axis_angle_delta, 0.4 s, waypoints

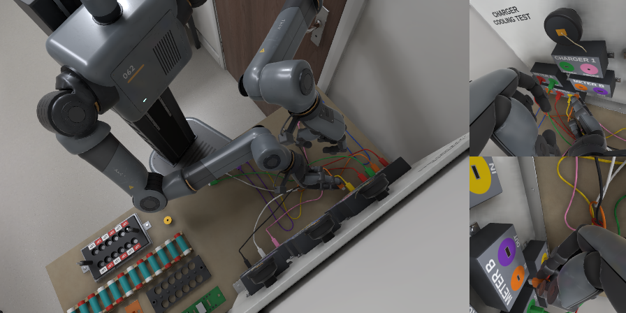R 662 42 148, 91 42 -2, -1 -4 -100, 1, tips 16 36 123, 24 54 126, 6 54 125, -14 43 56. L 572 41 293, -3 -15 -99, -86 -49 10, 13, tips 17 -26 107, 26 -67 109, 6 -44 74, -13 -40 67. Base. Camera 587 -229 911, -25 23 -94, 82 56 -8

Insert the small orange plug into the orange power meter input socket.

right position: 0.5 -0.3 0.0; rotation: 0.67 0.65 -0.35 1.5; gripper: 0.0; thumb: 0.7 4.1 -2.3; index: -0.2 -2.5 -1.2; middle: 0.0 -2.1 -1.3; ring: 0.0 0.0 0.0
left position: 0.0 0.0 0.0; gripper: 1.3; thumb: 0.0 0.0 0.0; index: 0.0 0.0 0.0; middle: 0.0 0.0 -0.1; ring: 0.0 0.0 0.0
base: 0.0 0.0 0.0
